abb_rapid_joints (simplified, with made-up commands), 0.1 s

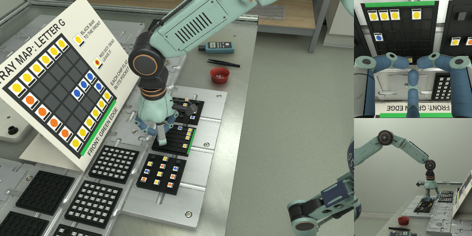R joints 8 43 78 1 51 -51, 577 -84 22, 0 -1 -100, 73 68 0, 16, tips 0 -16 133, 14 8 133, -14 8 133. Torso joints 278. Base. Camera 508 445 606, 3 -71 -70, -100 1 -5
MoveAbsJ [7.9,43.3,78.0,0.8,50.8,-51.0], v10, fine, tool0;
g_MoveTo 15.7;
Set_thumb [0.0,-15.8,132.6];
Set_index [13.8,7.9,133.1];
Set_middle [-13.6,8.1,133.0];
Set_torso [278.3];
Set_base [0.0,0.0,0.0];

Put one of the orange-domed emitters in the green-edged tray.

MoveAbsJ [4.8,43.9,76.3,0.3,52.0,-41.1], v200, fine, tool0;
g_MoveTo 15.9;
Set_thumb [0.0,-16.2,132.7];
Set_index [13.8,8.1,133.2];
Set_middle [-13.7,8.2,133.0];
